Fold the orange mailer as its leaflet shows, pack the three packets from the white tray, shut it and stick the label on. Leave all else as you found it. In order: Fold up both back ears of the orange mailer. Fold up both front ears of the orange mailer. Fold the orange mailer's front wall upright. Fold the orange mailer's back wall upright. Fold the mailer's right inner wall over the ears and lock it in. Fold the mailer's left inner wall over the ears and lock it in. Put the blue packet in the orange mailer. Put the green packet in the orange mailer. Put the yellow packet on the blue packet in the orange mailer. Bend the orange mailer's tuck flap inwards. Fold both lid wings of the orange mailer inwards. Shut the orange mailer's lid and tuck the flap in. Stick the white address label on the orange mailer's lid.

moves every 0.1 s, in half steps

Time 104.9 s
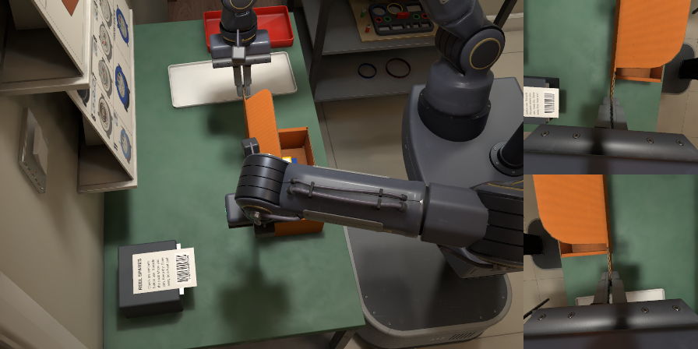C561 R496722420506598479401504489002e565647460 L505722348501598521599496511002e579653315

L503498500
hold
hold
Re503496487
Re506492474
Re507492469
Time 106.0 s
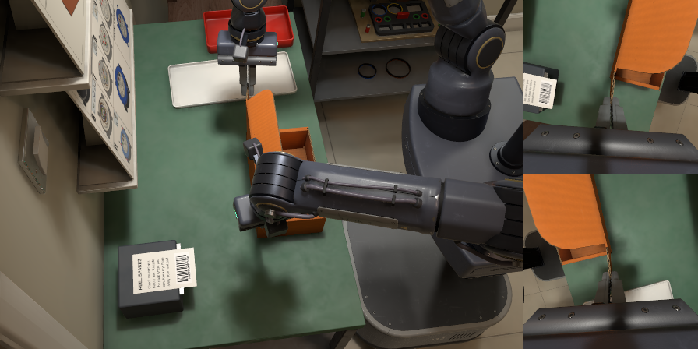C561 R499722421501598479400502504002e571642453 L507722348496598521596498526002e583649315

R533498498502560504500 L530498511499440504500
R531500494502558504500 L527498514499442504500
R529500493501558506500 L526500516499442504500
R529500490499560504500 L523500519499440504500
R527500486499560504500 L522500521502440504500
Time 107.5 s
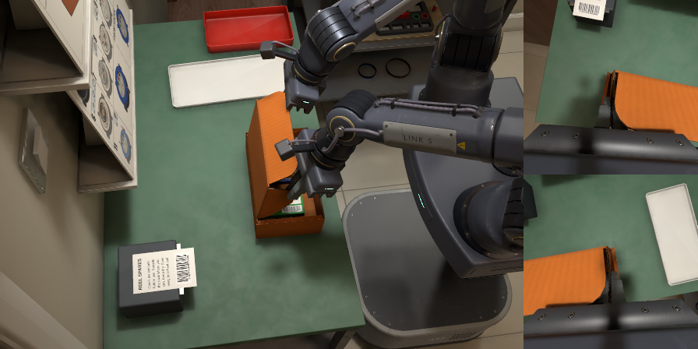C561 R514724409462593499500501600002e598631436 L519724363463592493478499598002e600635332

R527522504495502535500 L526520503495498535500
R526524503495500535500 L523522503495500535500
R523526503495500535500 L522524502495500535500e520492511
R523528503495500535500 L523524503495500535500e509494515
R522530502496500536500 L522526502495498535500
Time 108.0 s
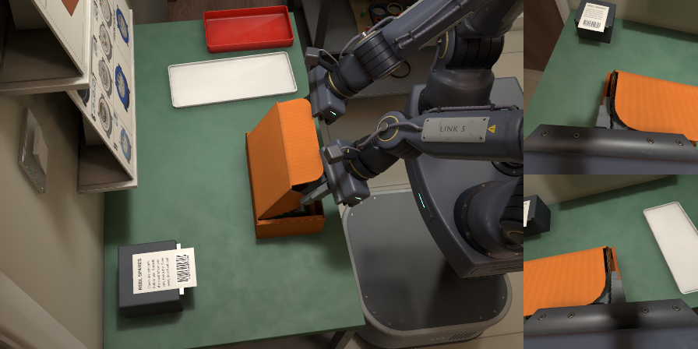C561 R520730409435576495498506600002e613632427 L525731364435576490480496598002e608632334

R520526504497500532500 L517524504496498533500
R512518504499500520500 L512516504498500522500
R505506504499500507500
hold
hold
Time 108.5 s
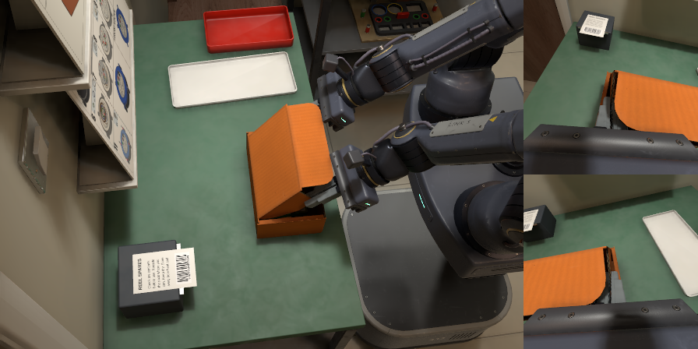C561 R522733409426567494497506600002e620638411 L527733364426567489480494598002e605632338

R502502501500500500514
hold
hold
hold
hold
hold
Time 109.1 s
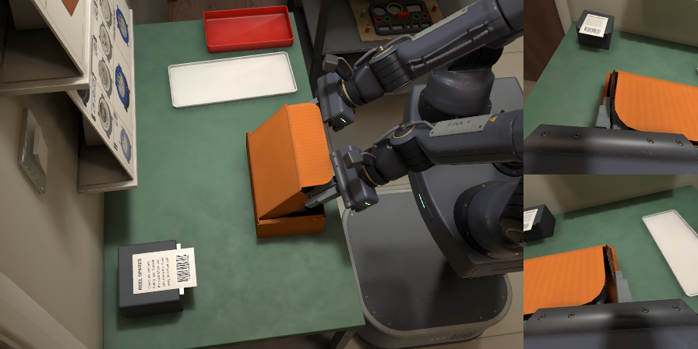C561 R522734410426567494497506600016e620638411 L527733364427567489480494598002e605632338

R502496501500498500504
R509492505504492501500
R517484511510484500508
R524470517512474492500
R529460524512466482509
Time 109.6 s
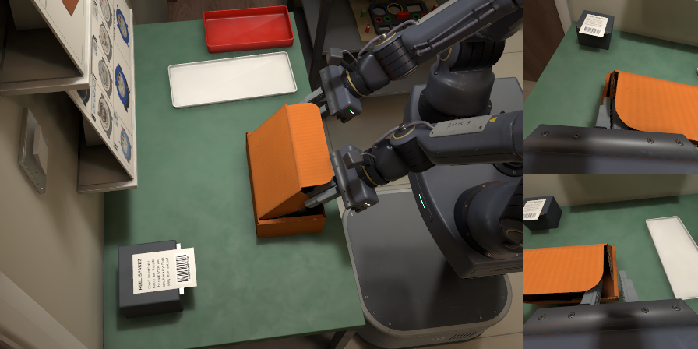C561 R525730411428569490487500599028e621634420 L527733364427567489480494598002e605632338

R523466526509462474500
R508478525508462471500e439488698
R497482526508462468510e440508652
R498480524509460466500e457514591
R500478526508456465510
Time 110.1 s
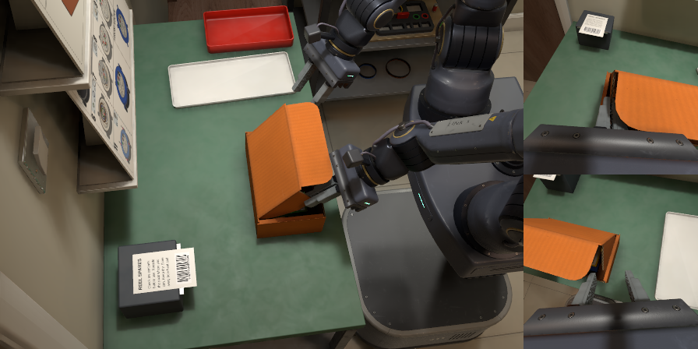C561 R527723419458587475451502587054e610630464 L527733364427567489480494598002e605632338

R501478521509450466500
R500478518510446469510
R500482510512442476500
R498484506513438485510
R498488499512438495500
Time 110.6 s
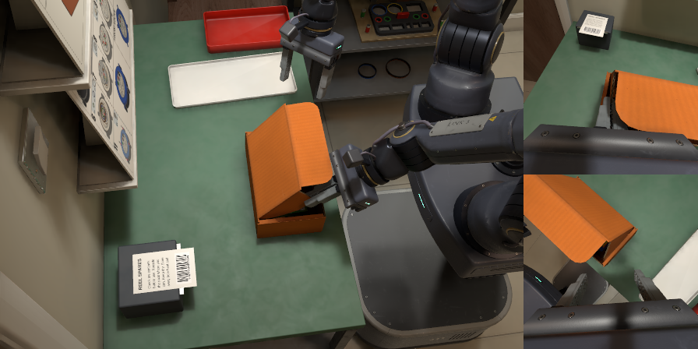C561 R526719422492595471416509554077e600631460 L527733364427567489480494598002e605632338

R499488494509436502511
R499492489508436506500
R498492483509438508510
R499492476509438508500
R502492460506444508504e483502470
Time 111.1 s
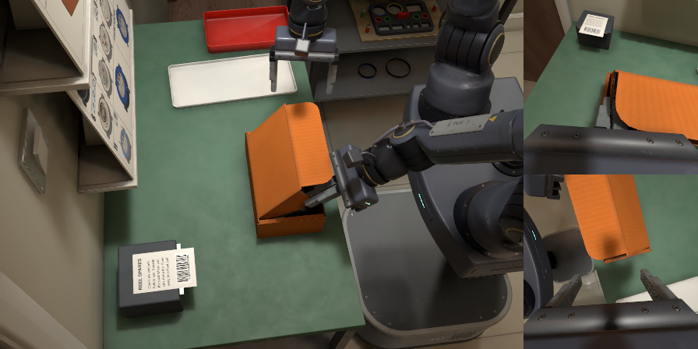C561 R525717418501597477400502502103e594632456 L527733364427567489480494598002e605632338

R507496431505462507500e487502459
R519500404503482503500e491502451
R532508394502494501500e495502452
R538514407e500500459 L500498500502500501514
R528512440e503500474
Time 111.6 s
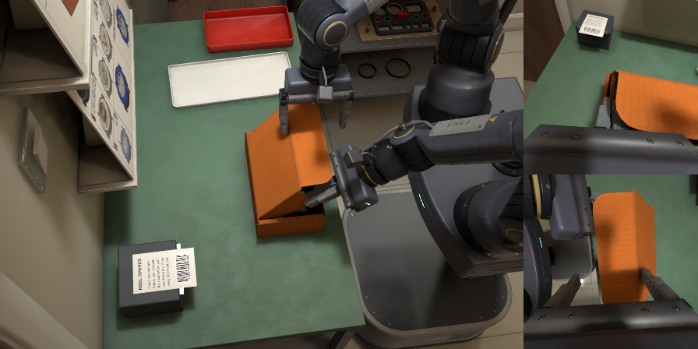C561 R531718395502598480401500489103e592632445 L527733364427567489480494598002e605632338

hold
hold
L504498501497502500504
L510492498493508499500
L519484492490514497507
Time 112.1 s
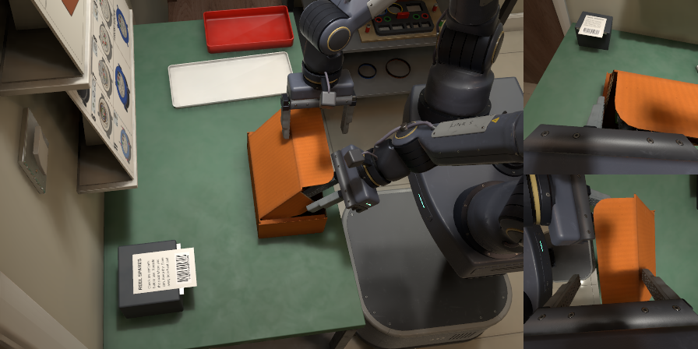C561 R531719394502598479401500489103e592632444 L528733364426567490484497599027e606632337

L525472482497514487500
L528466472505510478500
R504500501 L524464468512506473507
R507504501 L511474468513506472500
R512506502 L502480466515504469500
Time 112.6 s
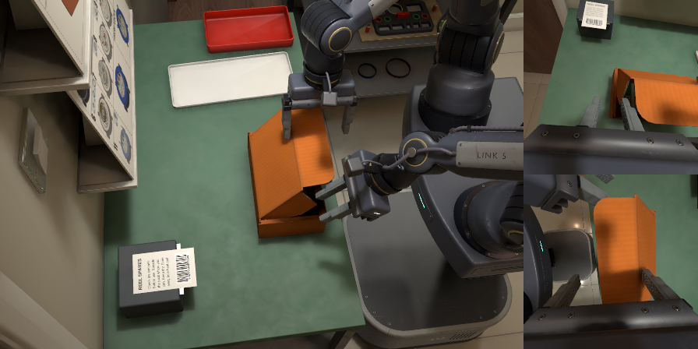C561 R532719394502598479401499489103e592632444 L532725356441581500490493599035e622632325

R513508503 L496484463517502467510
R513510503 L485486462520504460500e477506484
R513512503 L465486461524506455508
R513516503 L439494471528508456500
R513518503 L416502489526510462509
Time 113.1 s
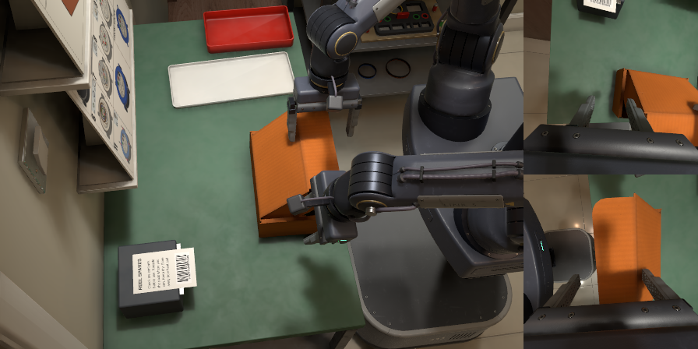C561 R535722394502598479401499489103e593632445 L523723347473594519489478597059e612634322

R513520503 L403508498525512466500
R509520502 L399508503523510469510
R507520501 L410510527519508477500
R502520501 L427512561513504485507
R502514501 L448514589507502495500
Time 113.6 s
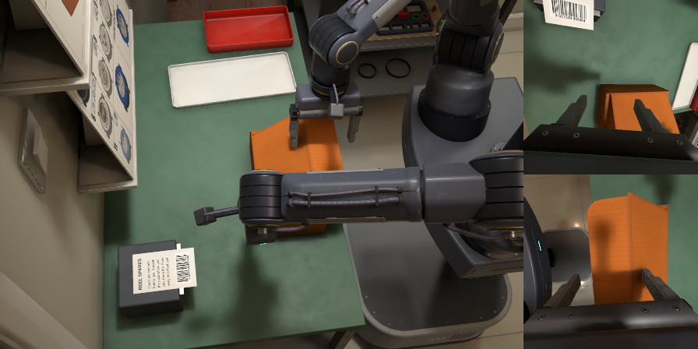C561 R536727394502598479401499489103e593632444 L500726355496594535489465593079e579648324

L461514602504500501508
L467516607506500502500
R502502501 L468518606506500502503
L475540591
L491568565
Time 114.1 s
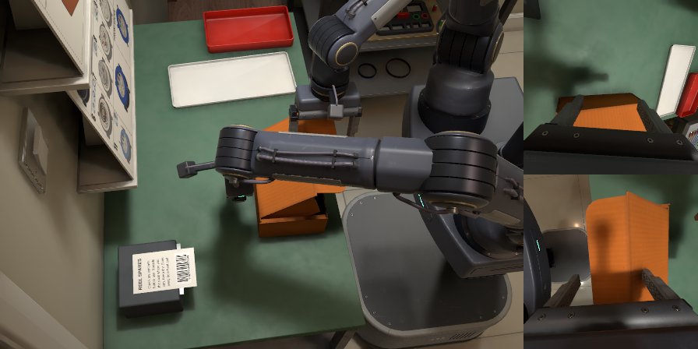C561 R535728394502598479401499489103e592632444 L493732379496592538490462592090e568655336

L506592533502498501500
L519602515
L520578504
hold
L503504500
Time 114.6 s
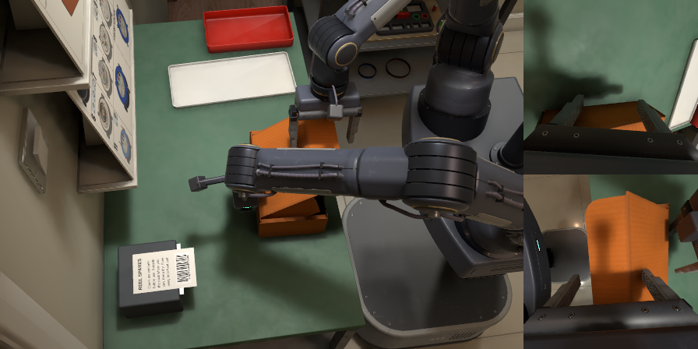C561 R535728394502598479401499489103e592632444 L496751383495592539489461591090e563660336

hold
hold
R503504500500502500500 L513498503500504500500
R503510497500506500500 L528500507500508500500
R497516495 L529502508
R487518497498504499494 L519500505
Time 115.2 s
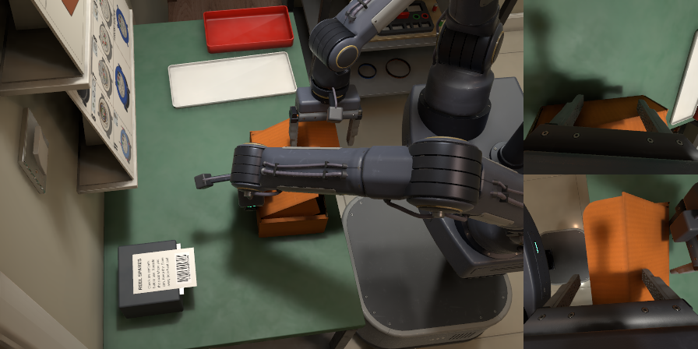C561 R535729394501598479400499492103e592632443 L499751384497592539493461592090e564658336

R481518498499502504500 L512500502
R483514499500502510493
R487514497499500517500
R487516500498500522493 L502498501
R483518499497500523500
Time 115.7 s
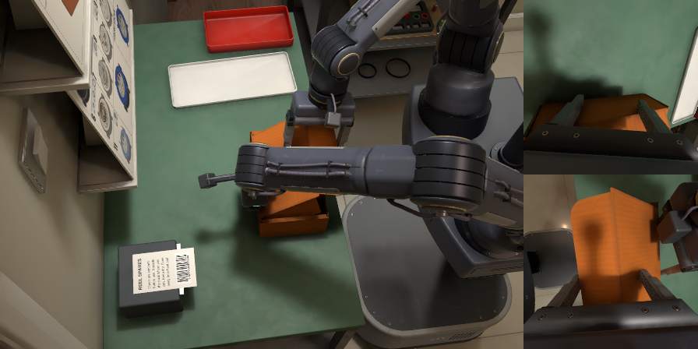C561 R531732393492597478401490492096e592632442 L500751384496592539493461592090e565658336

R483520499498500522490
R480520499498500519500
R483524499499502517490
R480522499500502513490
R483522499501502506490
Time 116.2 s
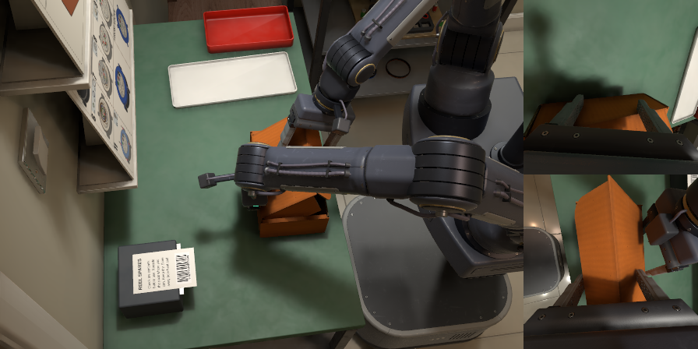C561 R526736393469592477406466493083e594632440 L500751384497592539493461592090e565658336

R489520501500500497490
R502520501500500487490
R510520503501502480500
R513520503502502476500
R512516502503500471500e466514491
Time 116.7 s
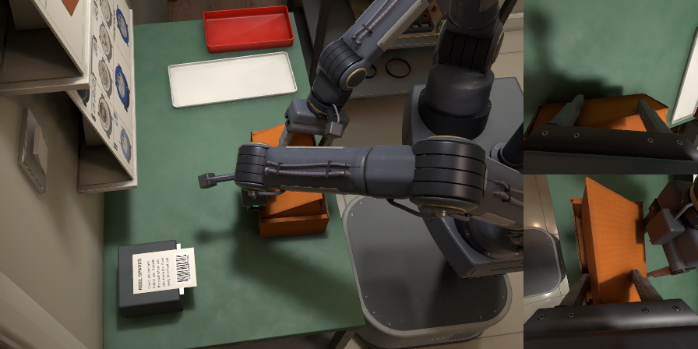C561 R524739393474594477404471493071e590633439 L500751384497592539492461592090e565658336

R510512503504500467500
R509510502
hold
hold
R502504501501500496500
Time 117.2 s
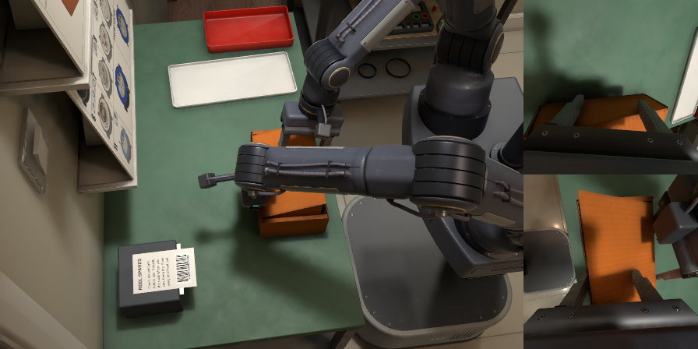C561 R526740393486597478402484492071e586635438 L500751384497592539492461592090e565658336

hold
hold
R502498501500500500500
hold
hold
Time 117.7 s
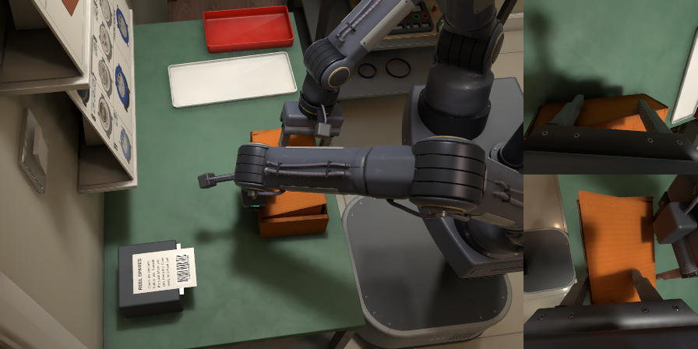C561 R526740393486597478402484492071e587635438 L500751384497592539492461592090e565658336

hold
hold
R502504501501500496500
R503508503500500490510 L503498500
R507512504502500481500
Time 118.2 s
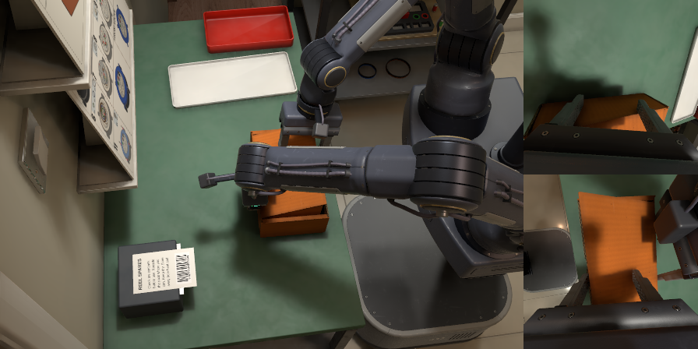C561 R526740393490597478401488492071e585635438 L500751384497592539493461592090e565658336

R513514503502500476515
R513518503502500478500
R509516502501500486500
R507516501
R507514501501502498500
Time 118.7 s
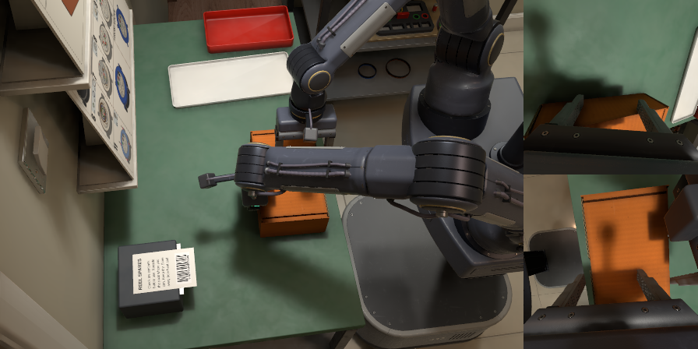C561 R527743393502598479400500492086e580638437 L500751384497592539492461592090e565658336

hold
R504506501
hold
hold
R499468514500498497485 L497458497499502502500
R490436528498496499464 L493420489496506505494
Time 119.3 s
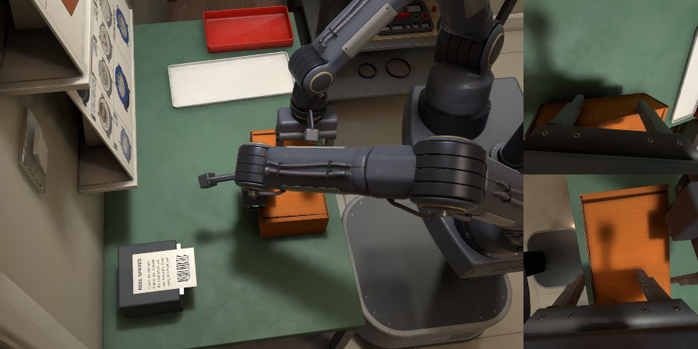C561 R527743394502598480400500492086e581637437 L500749384497592539493461592090e566657336

R473430545 L500408474490522512500
R463458558497498503460 L511432458482538519488
R456474567497500503460 L517450447477548522500
R456476567496500502460e491502526 L522462445475548524493
R457476568496500502460 L522468445475550524500
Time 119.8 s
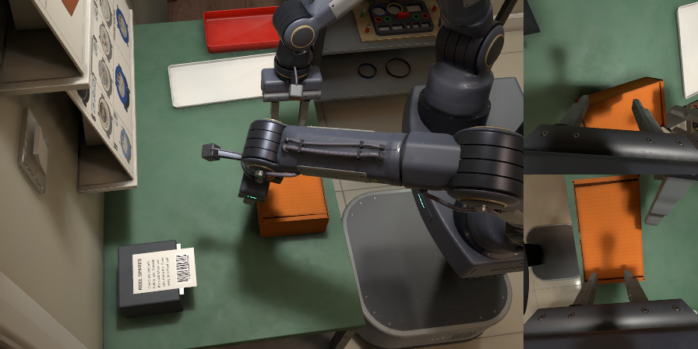C561 R518731409500597477400498491036e582636447 L502732374491596526527477593072e576648333

R459478562497500503473 L520468444475550524494
R474486541 L520468447477548522500
L522466445475548524494
L520468447478548524500
L515472447478550526492
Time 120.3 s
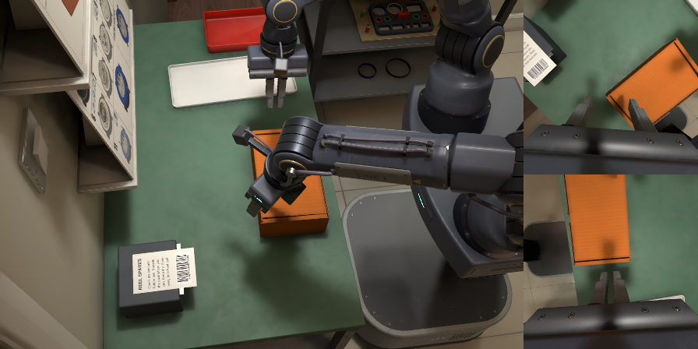C561 R513728417499597476400497491009e581636451 L506725361480597514563502577060e589641327

L489498457481544536500
L461526468485534547493
L448538468483526553500
L455532466478522555494
L473518476480514540500
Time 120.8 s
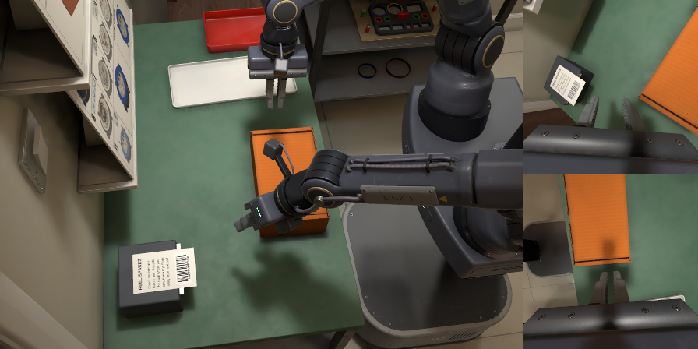C561 R513728417499597476400497491009e581636451 L498729350445583508576545548039e594640324

L487506487487508525500
R502498501 L492502491490502515500
L495502491490502512500
L492504491490502512500
L494504492493502512500
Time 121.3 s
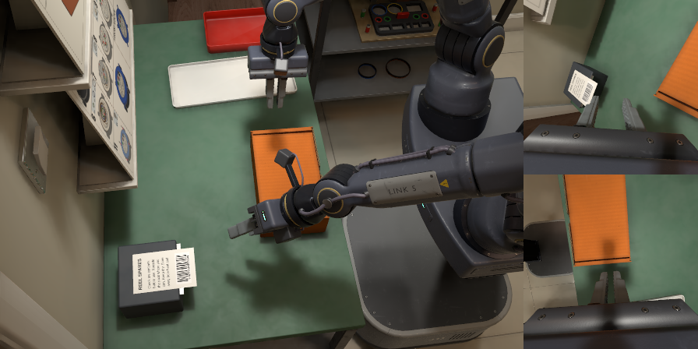C561 R513728417499597476400497491009e581636451 L495731347433574503569561539039e594637332

L495510493493502512500
L496506492491504511495
L496504492487504513500
L494498485486502517500
L491492485484502520500
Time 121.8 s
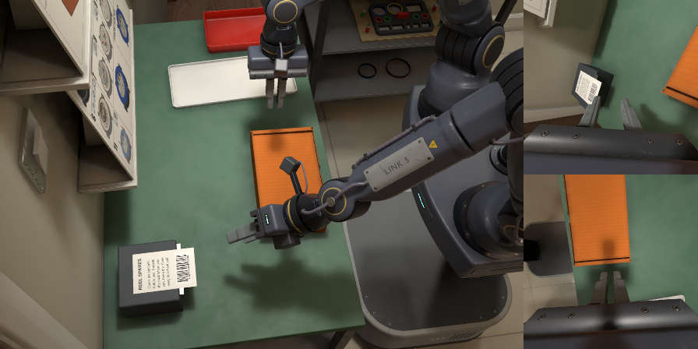C561 R513728417499597476400497491009e581636451 L494733345426567500564570532034e591638359

L490494481482502522500
L490498481481502520500e469544591
L489500478476504527496e460564596
L487500471465506536500
L489498476465506533500
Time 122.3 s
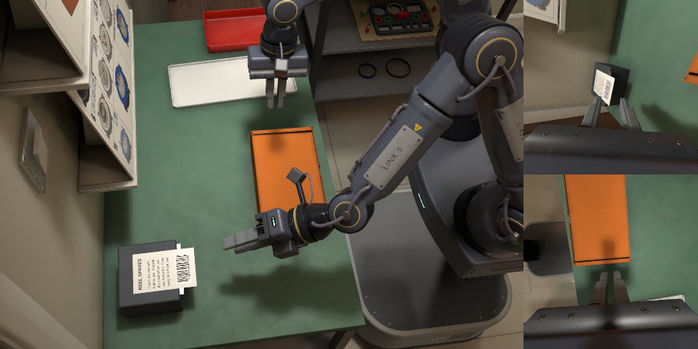C561 R513728417499597476400497491009e581636451 L490732340412546491545588513030e582652387

L496496486479502519500
hold
hold
hold
hold
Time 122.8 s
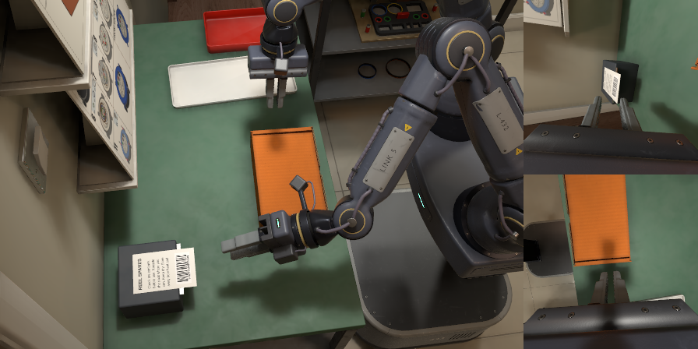C561 R513728417499597476400497491009e581636451 L489731338408538488537593504030e579660394

L477520494
L453538488
L440550485
L442546486500498500496
L450532488
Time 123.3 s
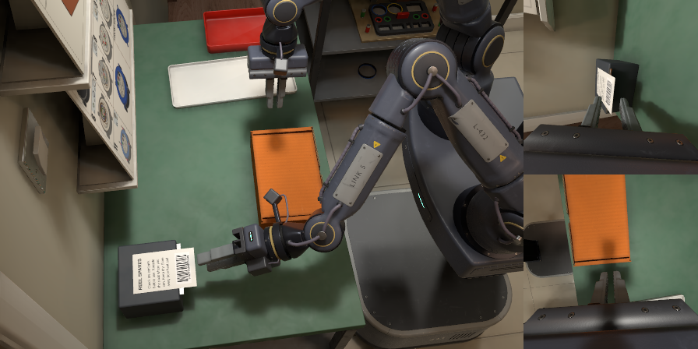C561 R512728417499597476400497491009e581636451 L478740336408538488538593505030e569669392

L461518494502500501490
L474502494
L484496497500500500500
L493492499
hold
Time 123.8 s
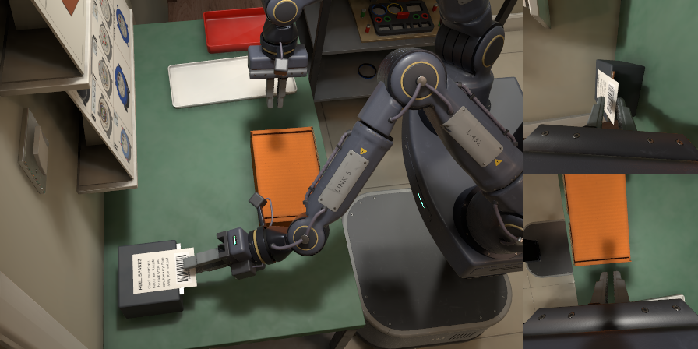C561 R513728417499597476400497491009e581636451 L471742335408538488537593505020e565672389

hold
L503498500500500500480
hold
hold
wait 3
L503500500
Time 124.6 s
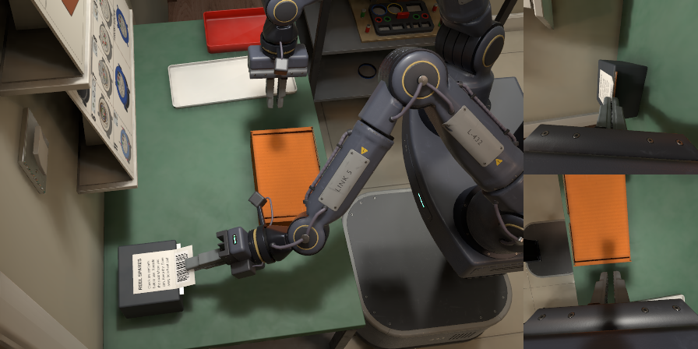C561 R513728417499597476400497491009e581636451 L471741335408537488536593505000e566672389

L508490499e507492504
L514470501
L522452502
L523448503
L524456502
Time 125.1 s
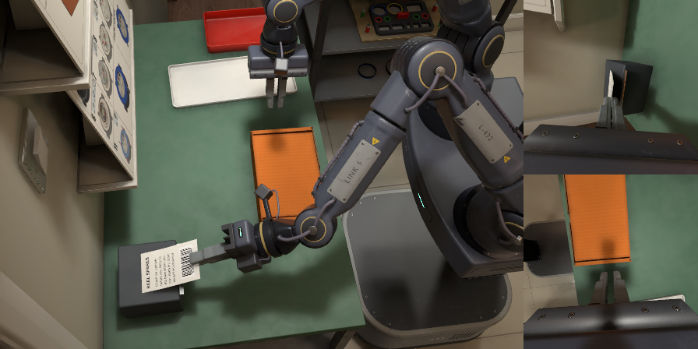C561 R513728417499597476400497491009e581636451 L474733335408538488537593505000e571665389

L529460503
L533460504
L532464505
L523478503
hold
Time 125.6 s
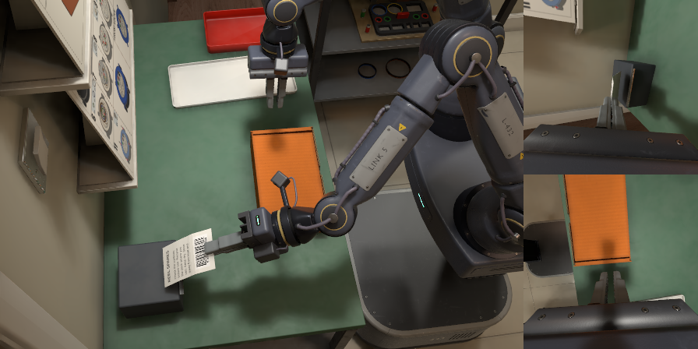C561 R513728417499597476400497491009e581636451 L481725336408538488537593505000e579656388

hold
L500498500
hold
Le503480471
Le507460444
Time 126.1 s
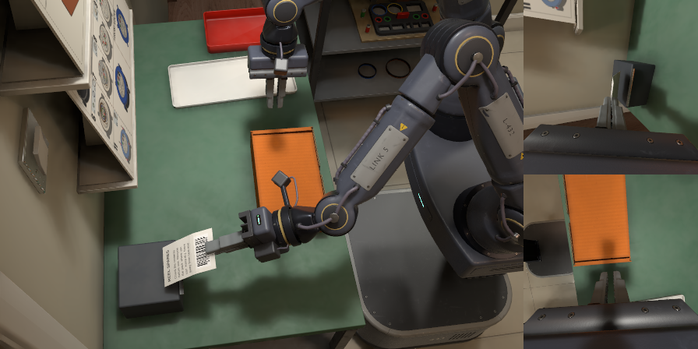C561 R513728417499597476400497491009e581636451 L481725336408538488538593505000e579655387

Le510454425
Le511460424
Le510466425
Le508472427
Le507476425
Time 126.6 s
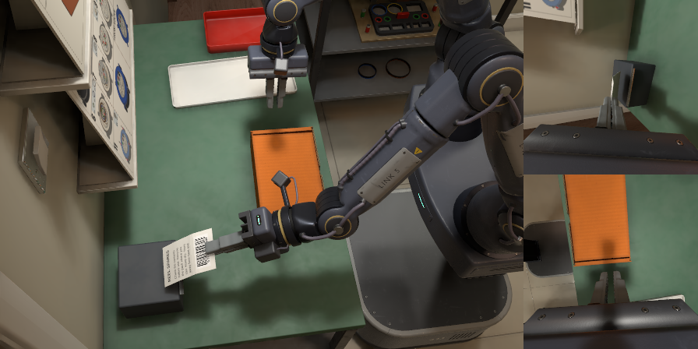C561 R513728417499597476400497491009e581636451 L481725336408538488537593505000e582645368

Le507482428
Le506486430
L522494518500502500500e518484456
L551490545500504500500e538478498
L572486569e554474531
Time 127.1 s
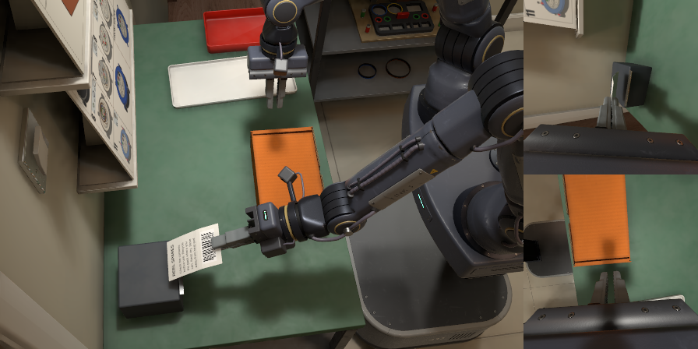C561 R512728417499597476400497491009e581636451 L486724340408538489537593505000e587639356

L579486575500504500500
L579488575500504500500
L580490573499504502500
L577492573
L577494576499502504500
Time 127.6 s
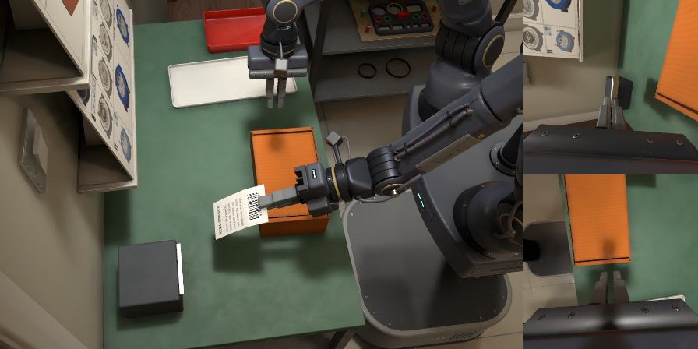C561 R513728417499597476400497491009e581636451 L506721359408537492537593503000e604634367

L573498578499502507500
L573502578499500507500
L568508581501500508500
L563514585500500510500
L544526585498500512500e536540592
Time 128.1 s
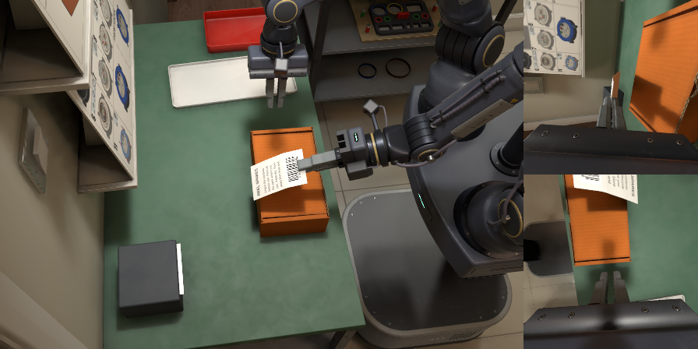C561 R513728417499597476400497491009e581636450 L524723379405531492531595503000e619637385

L523540586498500509500e506550588
L507544565499500507500e481544564
L502534533500500503500e477530541
L502524507e482518522
L504518498
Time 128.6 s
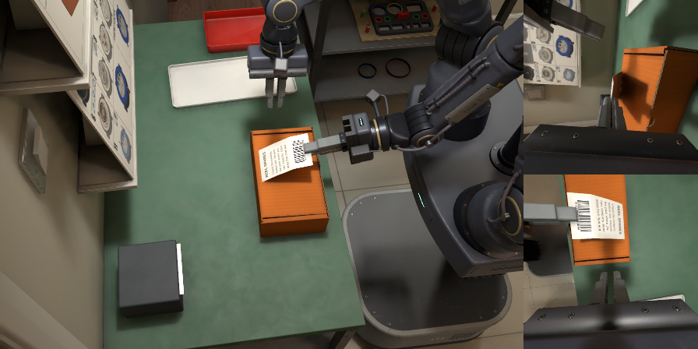C561 R512728417499597476400497491009e581636450 L527731392404526491526597502000e618646400

R497502475 L506520499500502503500
R491504438 L508522499501502506500
R487510409500500500500 L511524499499500507500
R486512403 L510522500498500509500
R491524407 L509520502498500512500
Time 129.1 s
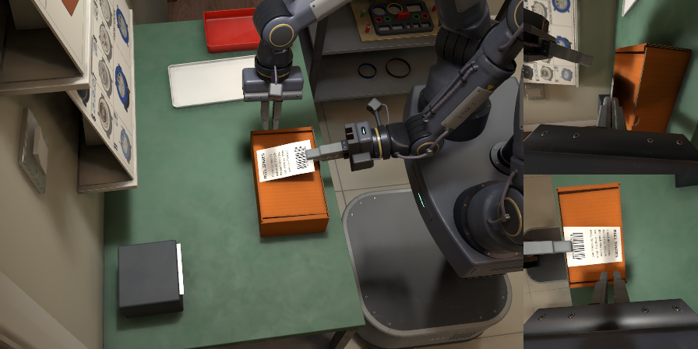C561 R510730402499597476400497491009e576639442 L529737392403521492521598502000e616653408

R497540415499502502500e477524440 L508520499500500510500
R503540440 L506516499499500507500
R504520470
R502502494 L503500500
hold
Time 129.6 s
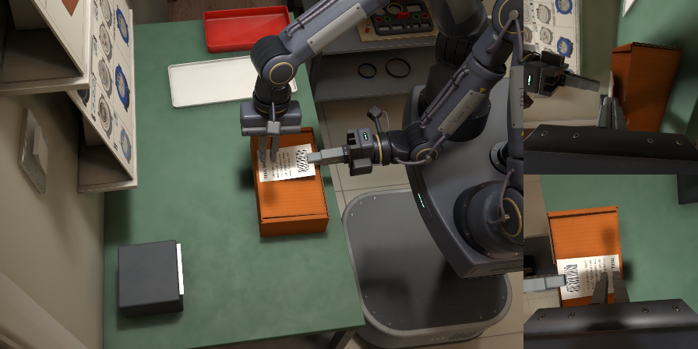C561 R509737390498597476400496492009e573643433 L530741392402516492516599501000e615660413

hold
R502508501
R502524501
R503532500
R501530498
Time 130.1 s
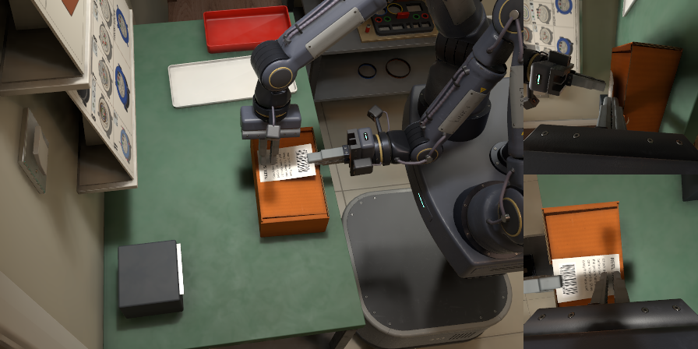C561 R509741390499597476400496492009e571644433 L530741392402516492516599501000e615660413

R501522498
R501516498
R503512500
R503512500 L503500500502500501510
R503512500 L503498500500500500509
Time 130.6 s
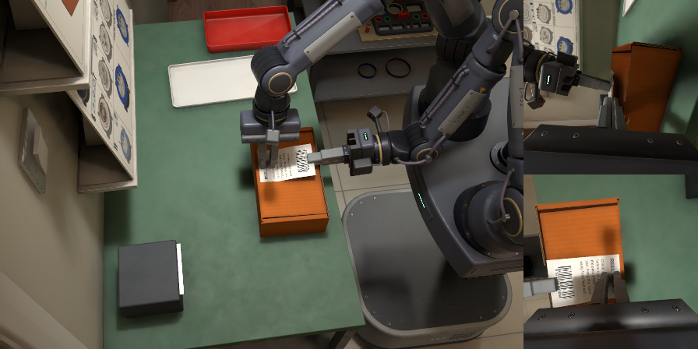C561 R509743390498597475400496492009e570645433 L530741392402516492516599501000e614660413

L503498500
hold
hold
hold
hold
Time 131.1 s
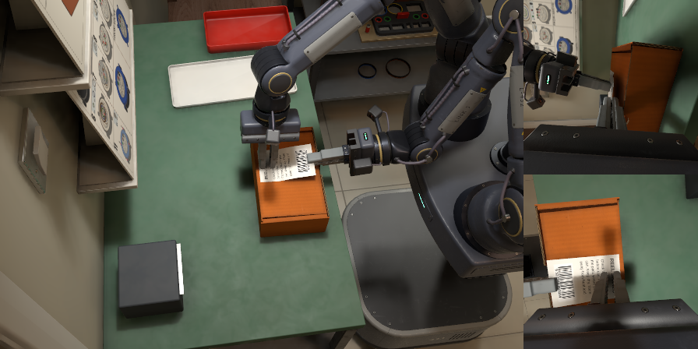C561 R509743390498597475400496492009e570645433 L530741392402516492516599501008e615660413

hold
hold
L504496501
L510492500
R506504499 L522488502
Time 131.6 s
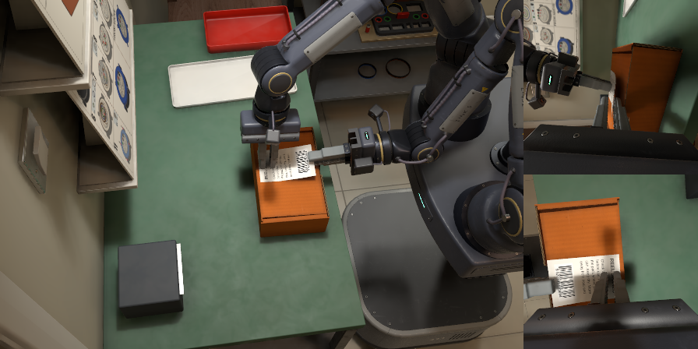C561 R509743390498597475400496492009e570645433 L531740392402516492516599501008e616659413

R507492501 L534488502501500498500
R520482501 L542488503502500491500e525462469
R534476502 L537488502501500483500e507438438
R546488504 L524490502501500483500e495444439
R546508504 Le493474468
